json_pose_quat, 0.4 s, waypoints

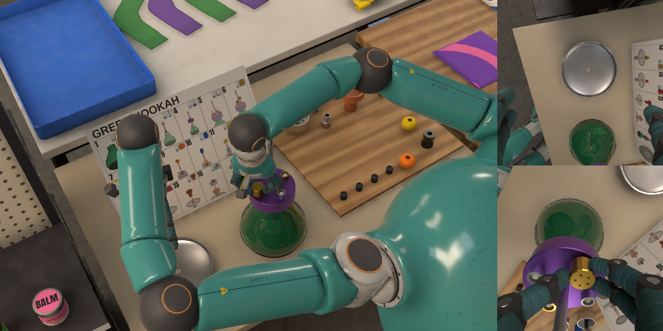R 414 184 214, 14 -18 -97, 82 57 2, 18, tips 0 -18 145, 12 17 147, -12 19 146. L 453 405 274, 1 0 -100, 93 -36 1, 126, tips 0 75 145, 12 -74 147, -12 -74 147. Base. Camera -228 661 1231, 53 -37 -76, -63 -78 -5
{"right": {"position": [0.414, 0.184, 0.214], "rotation": [0.105, 0.463, 0.879, -0.046], "gripper": 0.018, "thumb": [0.000, -0.018, 0.145], "index": [0.012, 0.017, 0.147], "middle": [-0.012, 0.019, 0.146]}, "left": {"position": [0.453, 0.405, 0.274], "rotation": [0.001, 0.824, 0.567, 0.003], "gripper": 0.126, "thumb": [0.000, 0.075, 0.145], "index": [0.012, -0.074, 0.147], "middle": [-0.012, -0.074, 0.147]}, "base": [0.000, 0.000, 0.000]}

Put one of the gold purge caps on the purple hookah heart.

{"right": {"position": [0.415, 0.186, 0.213], "rotation": [0.073, 0.810, 0.575, -0.089], "gripper": 0.004, "thumb": [0.000, -0.010, 0.143], "index": [0.012, 0.011, 0.145], "middle": [-0.012, 0.012, 0.144]}, "left": {"position": [0.453, 0.404, 0.273]}}
